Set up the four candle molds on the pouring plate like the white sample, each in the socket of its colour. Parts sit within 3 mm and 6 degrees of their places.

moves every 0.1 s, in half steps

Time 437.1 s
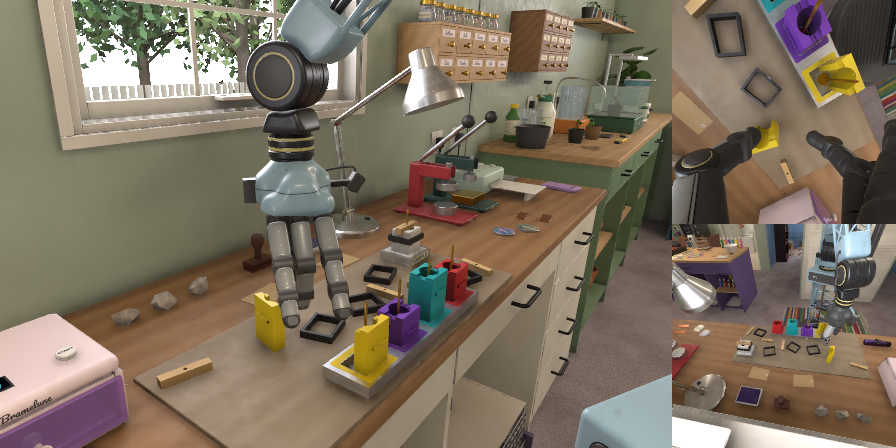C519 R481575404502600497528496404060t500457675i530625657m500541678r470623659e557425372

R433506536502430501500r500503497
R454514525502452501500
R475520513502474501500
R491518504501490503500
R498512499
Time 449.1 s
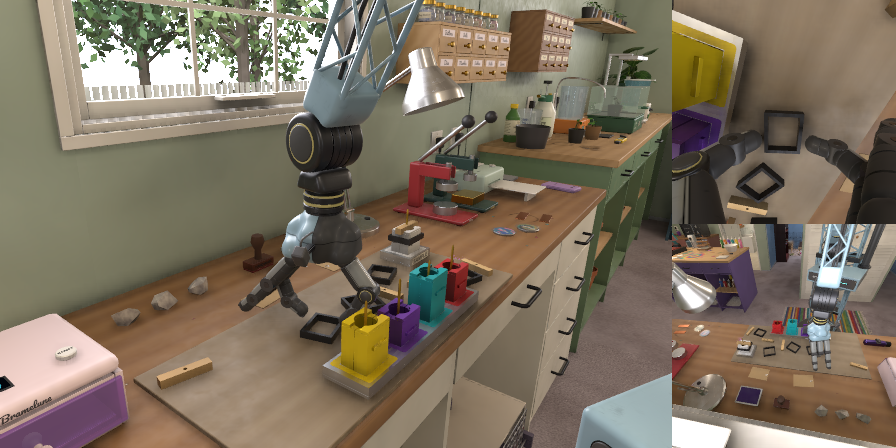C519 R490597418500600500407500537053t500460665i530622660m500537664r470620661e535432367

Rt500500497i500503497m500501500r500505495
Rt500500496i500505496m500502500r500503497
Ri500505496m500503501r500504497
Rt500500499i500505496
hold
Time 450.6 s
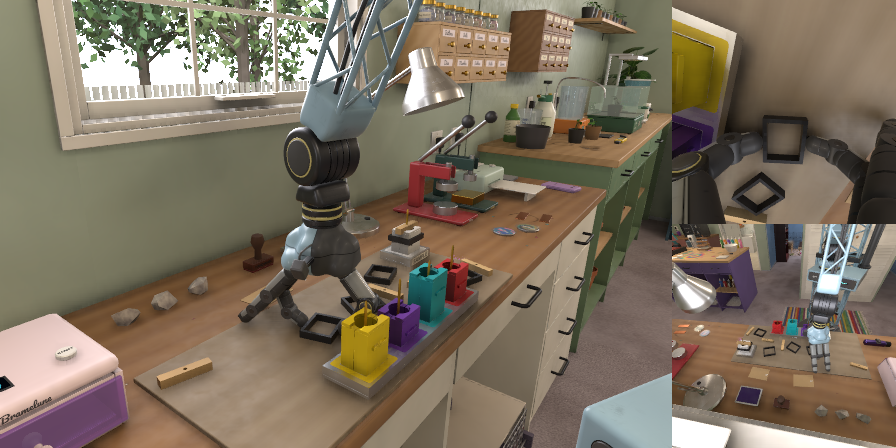C519 R490602418501600499407501537052t500461662i530623658m500537664r470623659e533435369

R500512500t500505496m500495496
hold
Rt500501501i500501499m500499500
R501506498t500502502i500499500m500496501r500501499
Rt500504502i500496503m500493500r500497502
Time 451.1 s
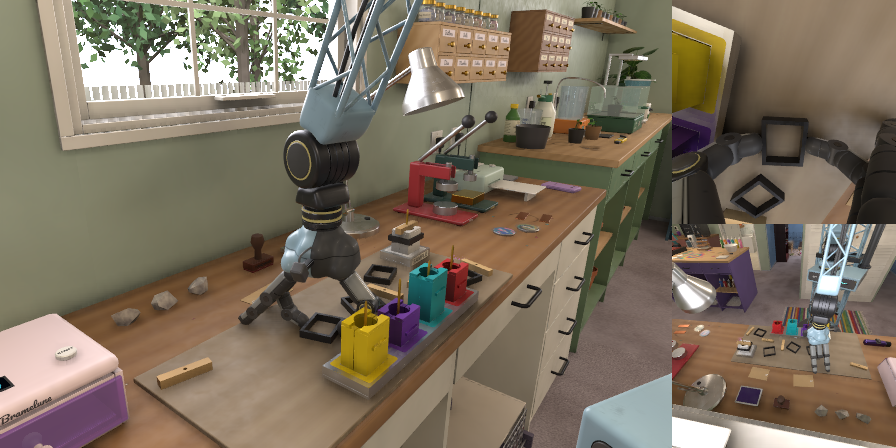C519 R490603418501600499407501536050t500462659i530622659m500535660r470622660e532436370

Rt500505501i500493506m500492499r500493506
Rt500505500i500493506m500491497r500492506
R501502498t500506498i500492506r500493506
R501494498i500492506r500492506
R501480498
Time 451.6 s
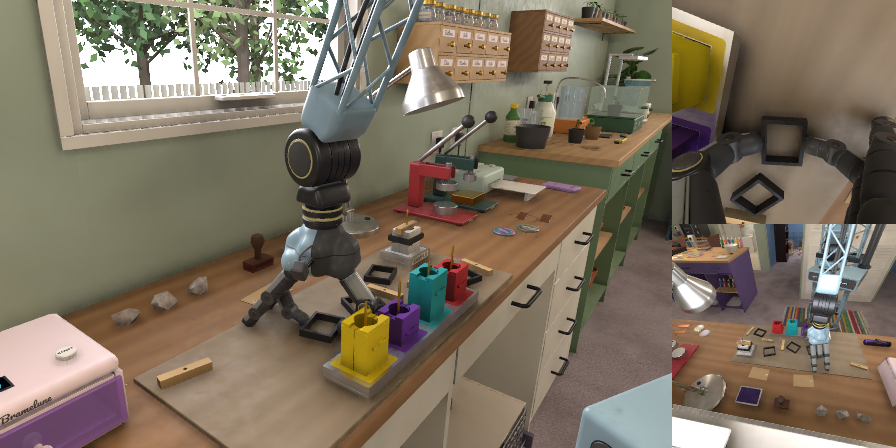C519 R490602418500600500407500536048t500462660i530615665m500534661r470615665e533435369

R504462498
R501448498i500496502r500497502
R501438498
R507432497500502500500
R516428493500506500500i500495503
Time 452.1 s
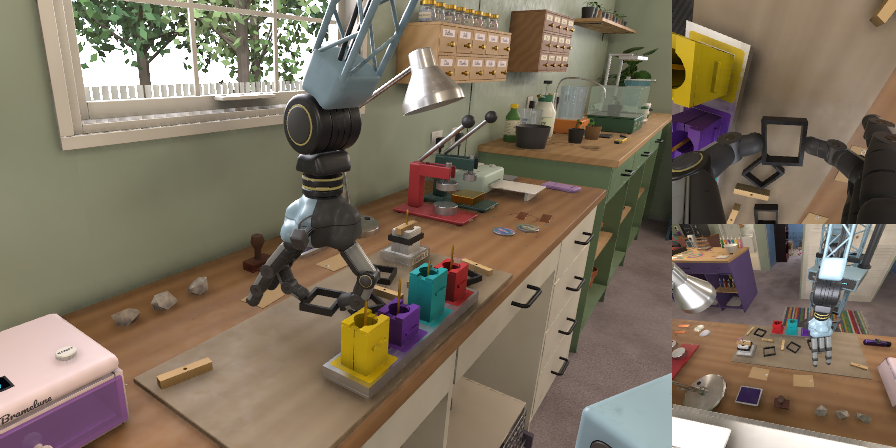C519 R490591418501600500407501536048t500462659i530607670m500534661r470608670e538428363

R535430486500510500500i500493504r500499500
R557432477498516499500
R573436470498522499500r500498501
R578442469500524500500i500497501r500495503
R578462469500524500500i500497501r500494503
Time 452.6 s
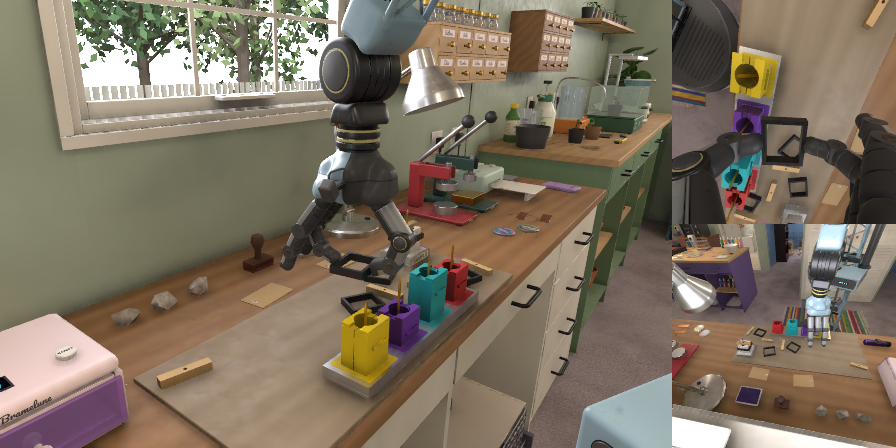C519 R502573414500600499412501548048t500462659i530601674m500534661r470606671e552415352

R577486471498522499500
R565516475498520499500i500496502r500497502
R547544482499514497500r500496502
R528562489499508497500
R512564496r500499500
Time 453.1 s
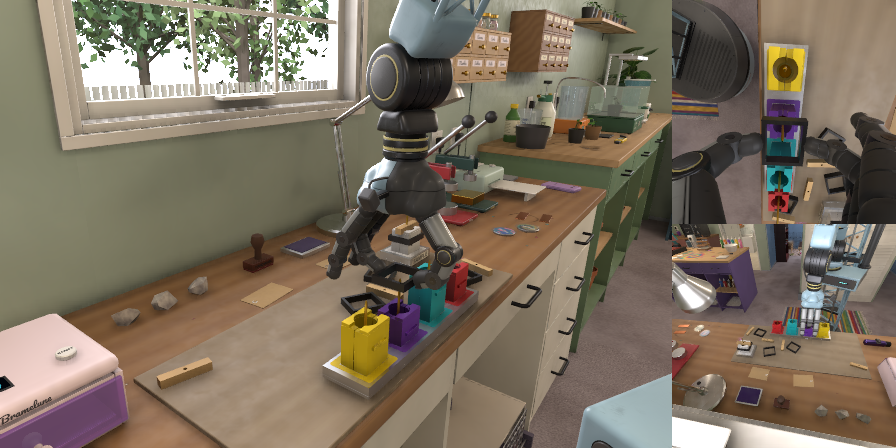C519 R518575408501600499421501562048t500462659i530595676m500534661r470599675e556413351

R504550498r500499500
R499532497r500498500
R499518497
hold
hold
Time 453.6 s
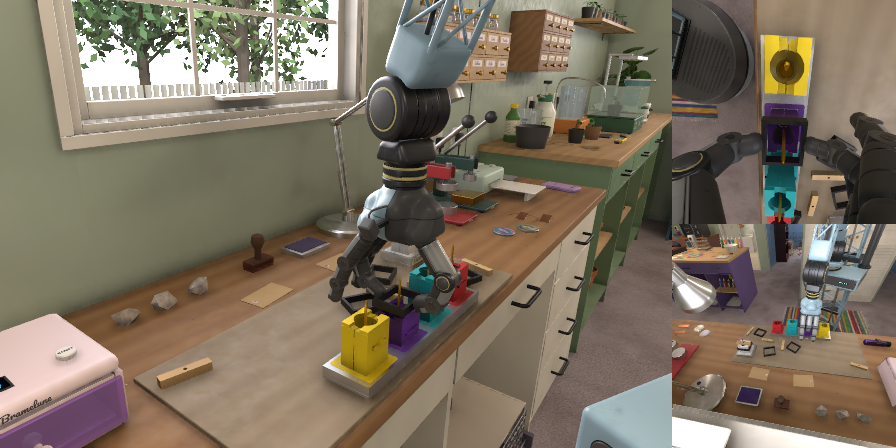C519 R518585408501600499422502562048t500462659i530595677m500534661r470595676e552417355

hold
hold
hold
R504502498502498501500
R504506498503498502500
R503508499
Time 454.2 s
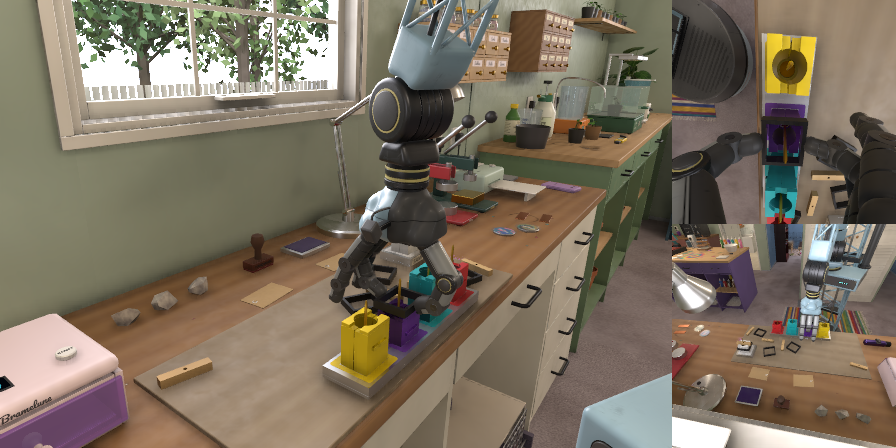C519 R519585408501600500421500562048t500462659i530595677m500534661r470595676e552416355

R500510500
R500512500
R501514498
R501518498
R501524498
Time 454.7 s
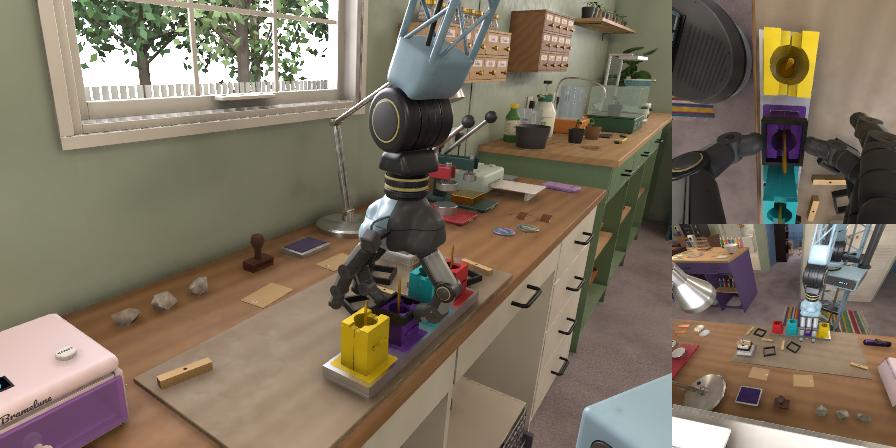C519 R519589408501600500421500562048t500462659i530595677m500534661r470595676e551418357

R501526498
R501522498
R501516498
R501510498
hold
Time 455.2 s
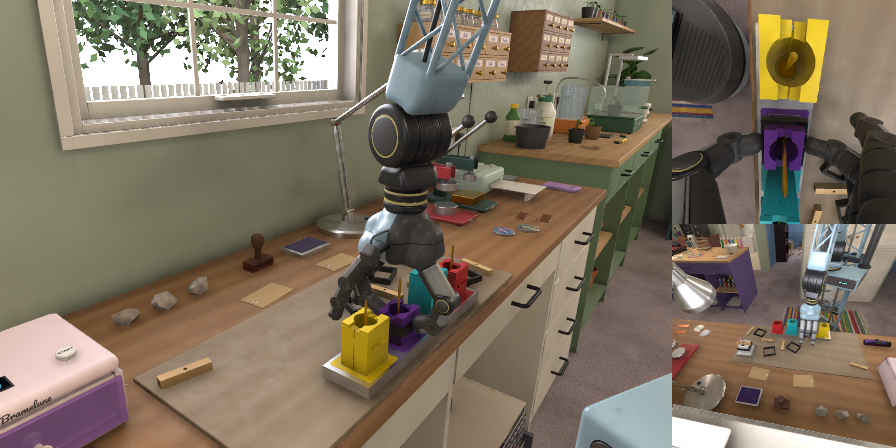C519 R519593408501600500421500562048t500462659i530595677m500534661r470595676e549421360

R501502498
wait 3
Rt500503499m500496499
Rt500500499m500499500
Rt500500501m500500501
Rt500500501m500501502
Rt500500502m500501503
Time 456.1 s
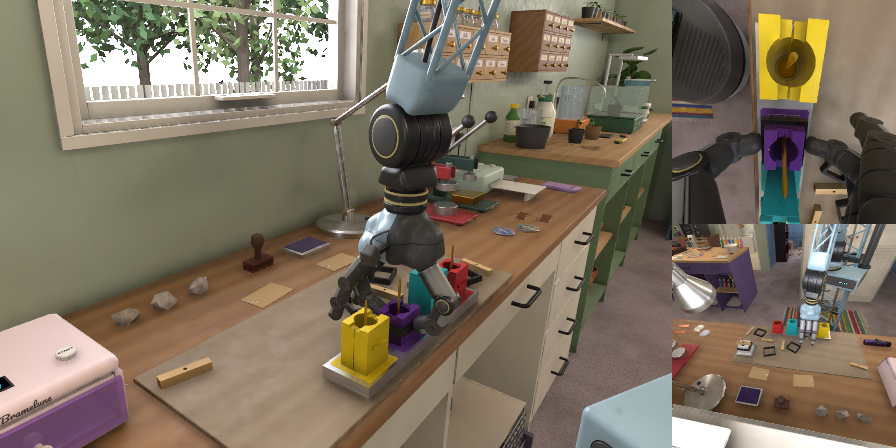C519 R519593408500600500421500562051t500461660i530595677m500536662r470595676e549421360

Rt500499502m500501503
Rt500498503m500501504
hold
Ri500502499r500502499
Ri500516491m500501500r500514493
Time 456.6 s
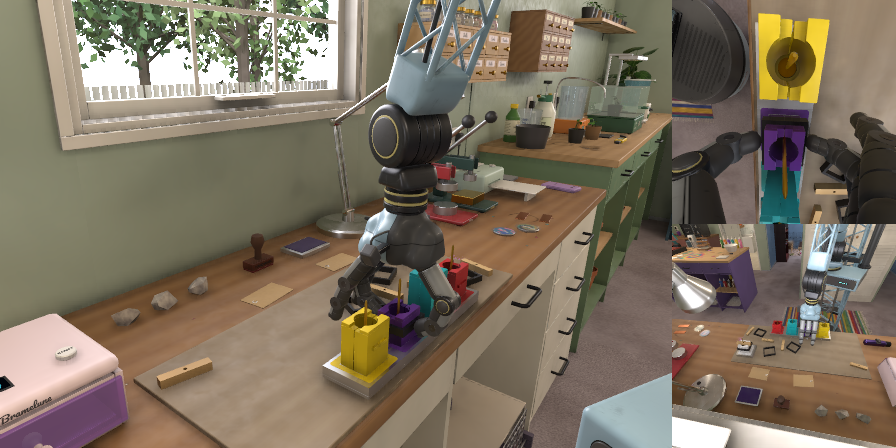C519 R519593408500600500421500562055t500460663i530595676m500537666r470595676e549421361

Ri500517491r500520489
Ri500516490r500517490
R501490498i500515489r500515489
R501474498i500512491r500511491
R501452506502498501500i500511492r500509493
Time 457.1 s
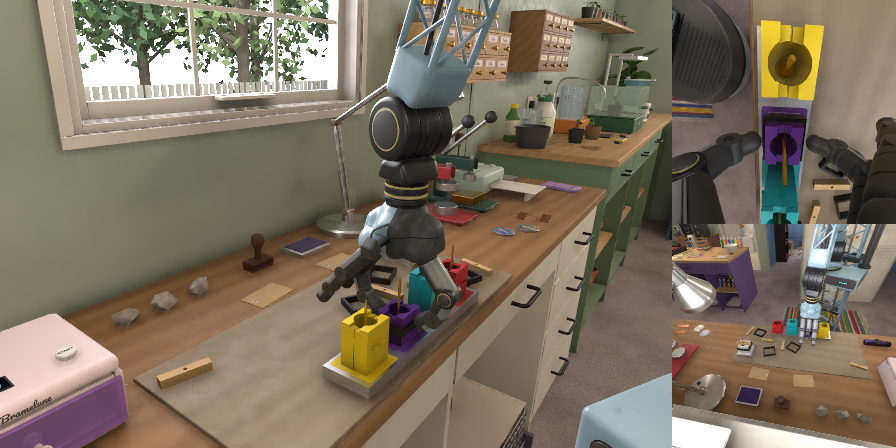C519 R519591408500600500421500562056t500459663i530619662m500538666r470619661e550419359

R502436520500496500500t500500501
R503422549500494500500t500501500i500502498m500498500
R504418580498490499500t500504499i500499500m500495499r500497502
R504432604500486500500t500501500i500502498m500499500r500500499
R503458613500484500500t500503499i500501499m500497499r500498501e503526549
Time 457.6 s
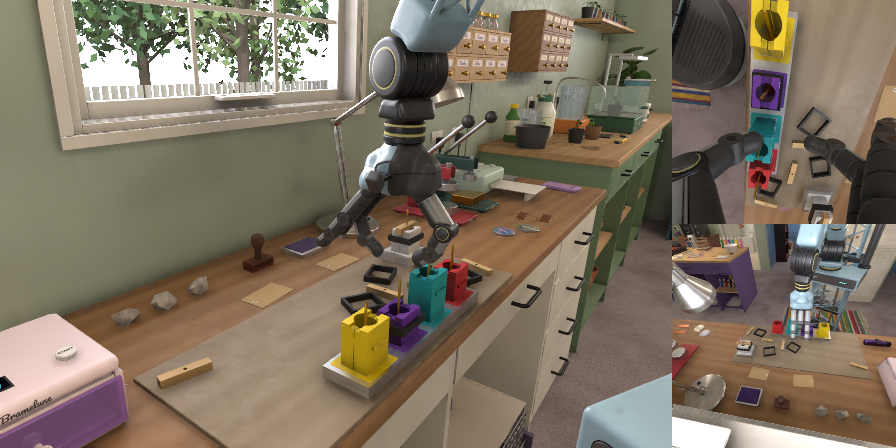C519 R519573422500600500417500556051t500461663i530620661m500535666r470622659e558415356

R503496613498484499500t500504499i500499501m500494498r500494505
R501534612498484499500t500505499i500494504m500493498r500493505
R501562612500484500500t500504499i500492506m500494498r500492506
R504576611503484499500t500497500i500507494m500506500r500506495
R504578611503484499500i500510492
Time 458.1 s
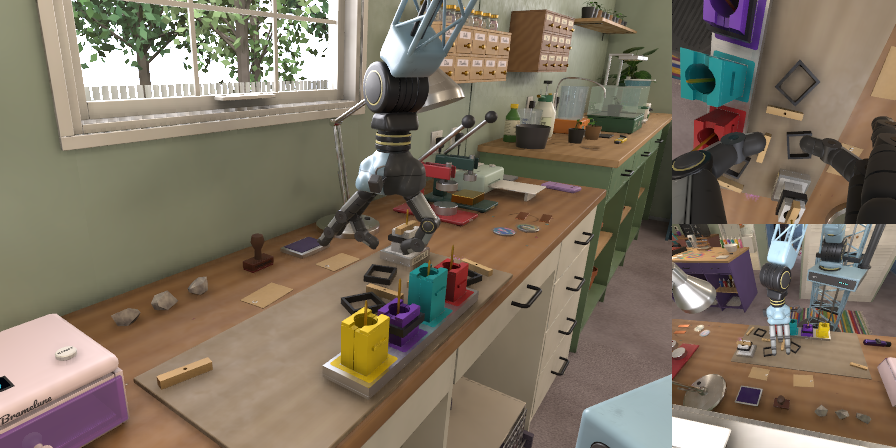C519 R519582454501600499409501542044t500465661i530619662m500532664r470619661e555428376

R503576613502484501500m500507500
R502566595502486501500t500497500
R503554568
R500540533503496499500t500499500
R500526512
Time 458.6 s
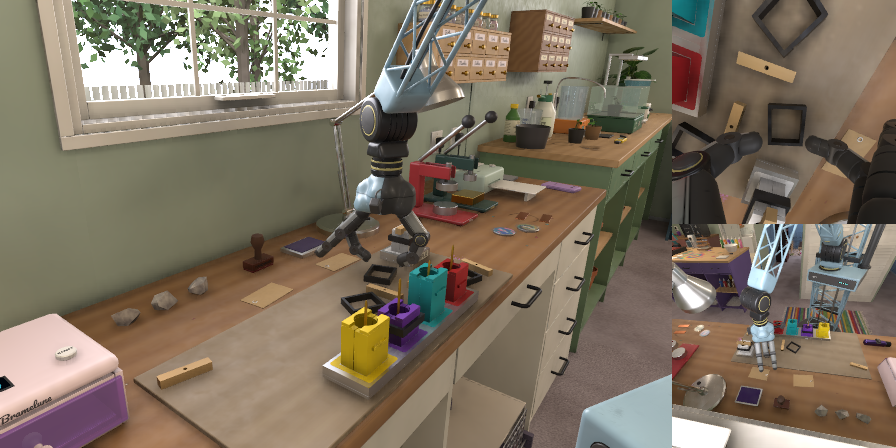C519 R519595472501600499406502535053t500461662i530624657m500537664r470624657e553445394

R500514500502498501500
hold
R501502498
hold
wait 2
R499506497
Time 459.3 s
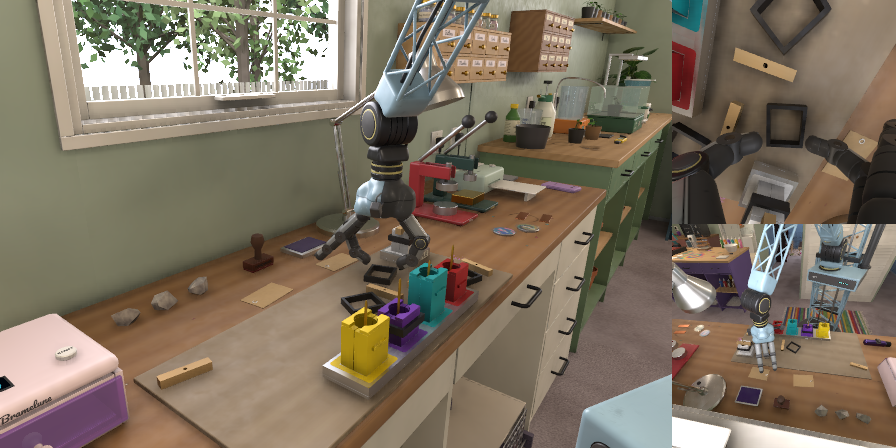C519 R519597472501600499406501534053t500461662i530624657m500537664r470624657e553446395

R498512499
R498520499
R498522499502502501500
R498520499
R501516498
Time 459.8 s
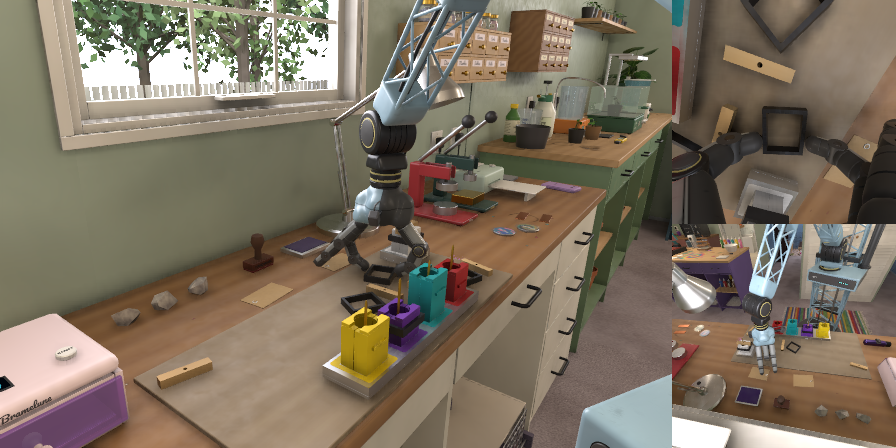C519 R518601472501600500406501535053t500461662i530624657m500537664r470624657e552449396

R501512498
R501508498t500502497m500498497
R501510498t500505497m500495497
R501510498m500495497
Rt500501501m500498500
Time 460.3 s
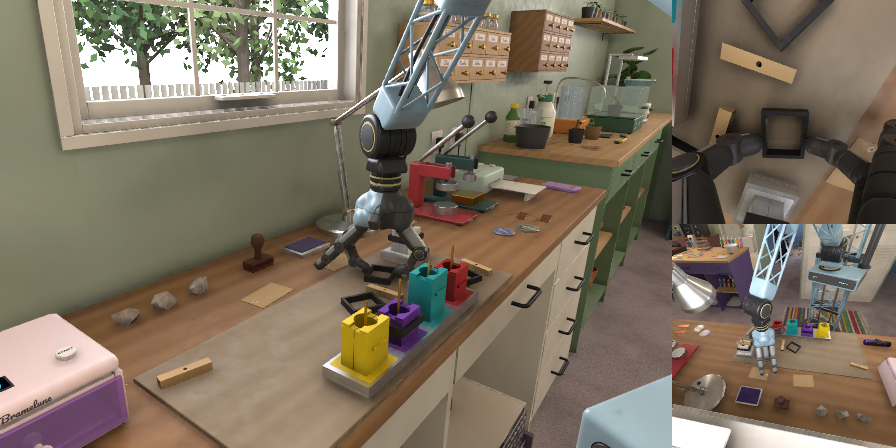C519 R519602472501600500406501535050t500462659i530624657m500535661r470624657e552450397

Rt500502501i500498502m500495500r500497503
Rt500504501i500494505m500492499r500494505
Rt500505500i500491508r500492506
Rt500506498i500491507m500492497r500492506
R501500498i500492506r500492506
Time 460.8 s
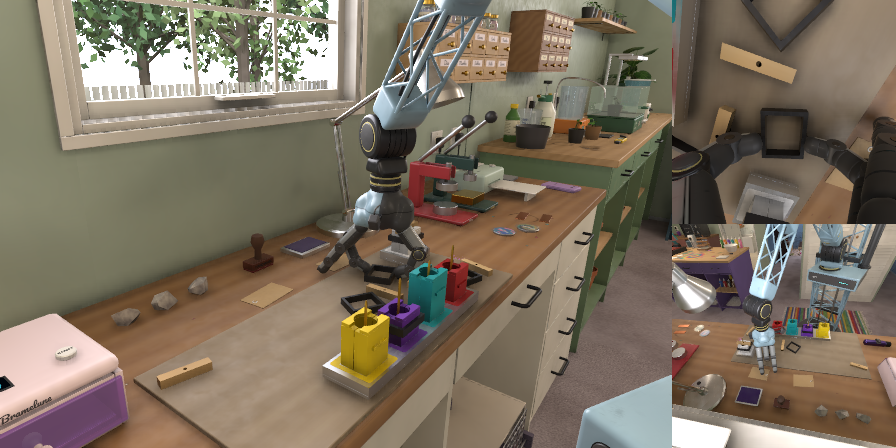C519 R519603472501600500406501535049t500462659i530615665m500534661r470616664e552450397

R501486498i500492506r500492505
R503466492i500492505r500492505
R506446480500502500500i500492505r500492505
R513434456500508500500i500496503r500493504
R523424429500514500500i500495503r500493504
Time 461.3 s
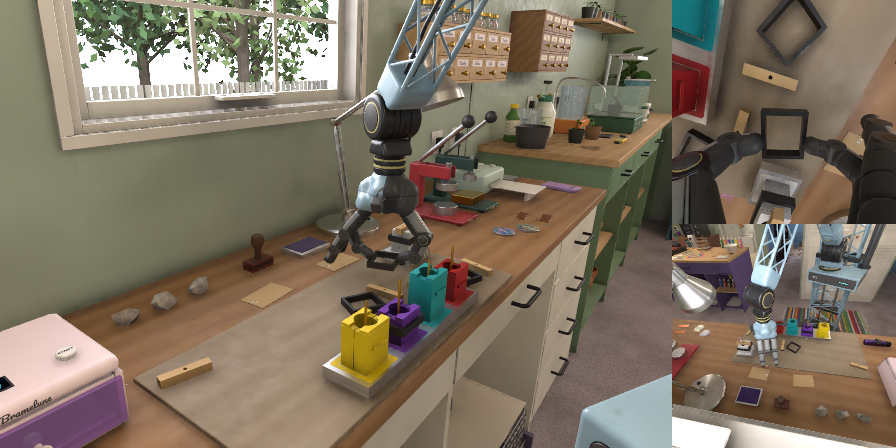C519 R520592467501600500407500538048t500462659i530607671m500534661r470604671e554442391

R530418408500518500500i500496502r500493504
R532416400500520500500i500501499r500494503e514422417
R534426401498522499500r500494503e514430417
R531436401497520501500e517440423
R533456402497520501500e518450433
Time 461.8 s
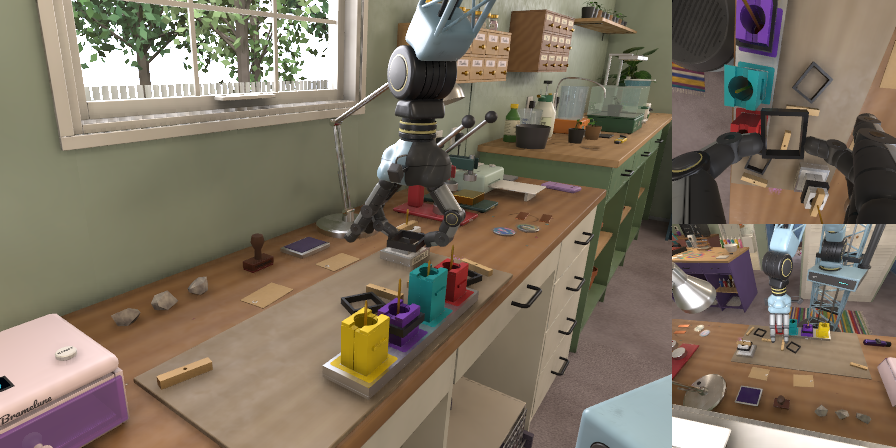C519 R528573443500600501415499553048t500462659i530602674m500534661r470596675e560421369

R531476401498520499500e514462443
R530500415498518499500e507478462
R520518437498512499500
R511526467498506499500
R504526486
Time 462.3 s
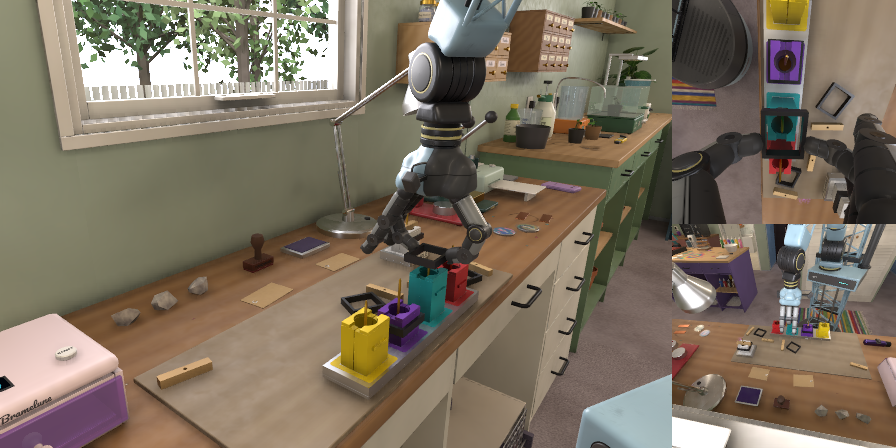C519 R533575427500600500422500562048t500462659i530603674m500534661r470596675e563414358

R502520497
R501514498
hold
hold
hold
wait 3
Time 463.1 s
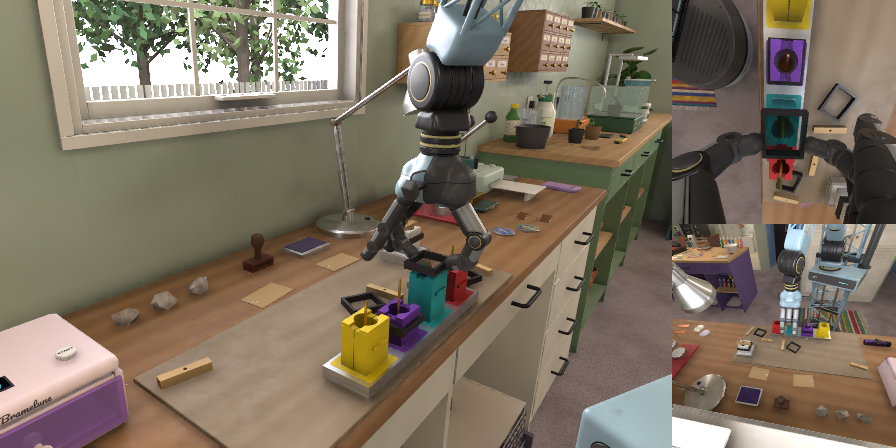C519 R533577427501600500422501562048t500462659i530603674m500534661r470596675e562416360

R503504499501500503500
R506506499
R506508499502502504500
R501510498
R499512497
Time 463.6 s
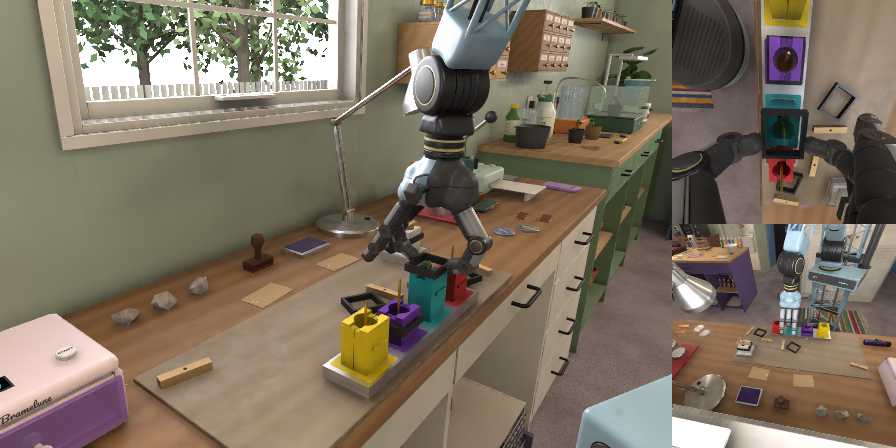C519 R534578427498600501422498563048t500462659i530603674m500534661r470596675e563416361

R502514497
R501518498
R501522498
R501524498
R502522497
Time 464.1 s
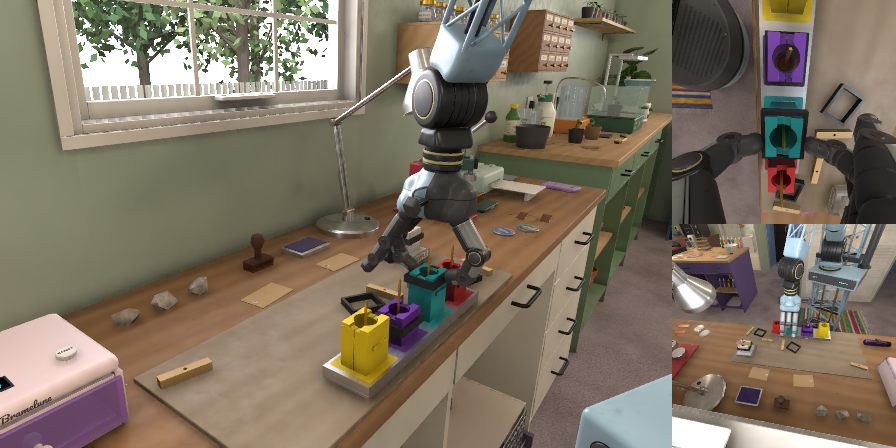C519 R534583427499600501422498563048t500462659i530603674m500534661r470596675e561418364

R501518498
R500512500
hold
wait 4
Rt500503500i500503498m500496499
Rt500500499i500501500m500499500
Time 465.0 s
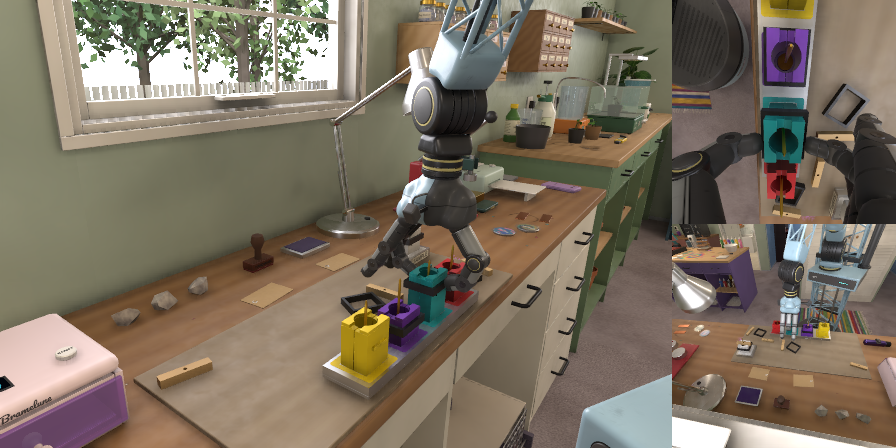C519 R533585427498600501422498563048t500462659i530603674m500534661r470596675e560419366

Rt500500501m500500501
Rt500500501m500501502
R501502498t500499502m500501503
Rt500499502m500501503r500502499
Rt500498504i500503498m500502504r500505498
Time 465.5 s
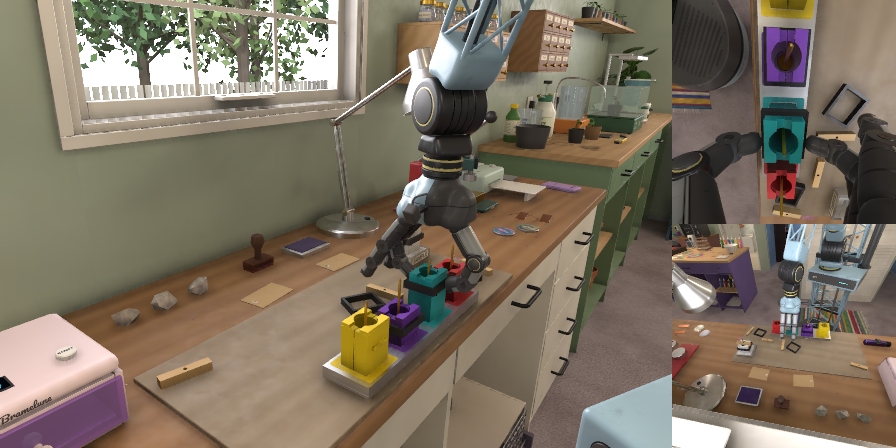C519 R534585427498600501422498563053t500460661i530603673m500537665r470596675e560419366

Rt500499503m500501502
Ri500502499r500504498
Ri500511493r500513492
Ri500513491r500516490
Ri500508494m500501500r500516490
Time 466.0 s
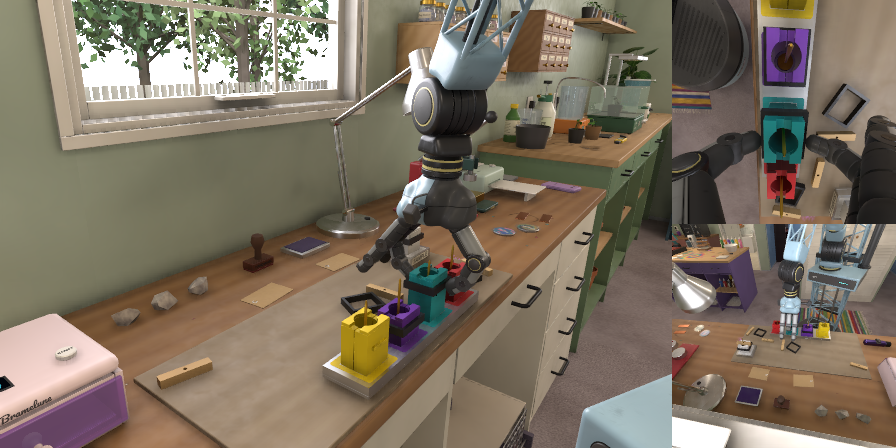C519 R534585427498600501422498563055t500460664i530615666m500538666r470612666e560419366

R501490498i500506496r500512492
R501472498i500507494r500509493
R498452499500502500500i500508493r500506495
R492438502500504500500i500505496r500503497
R476436508498512499500t500501500i500505495m500499500
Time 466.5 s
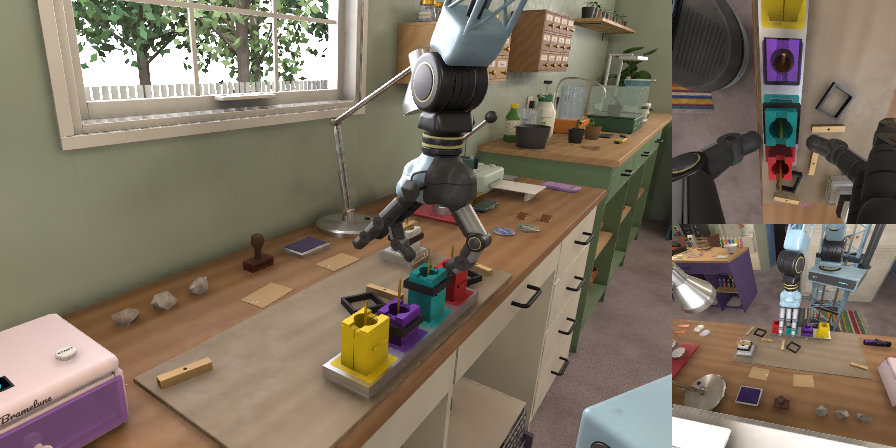C519 R533577427498600501423498564056t500460664i530621661m500538666r470621660e563415360

R459442517498522499500t500503499i500502498m500495499r500502498
R447460521498528499500t500501499i500502498m500499500r500503497
R445482524498530499500t500502499i500499500m500496499r500503498
R445504524498530499500t500504499i500493506m500494498r500499501
R445524524498530499500t500505499m500493498r500494505
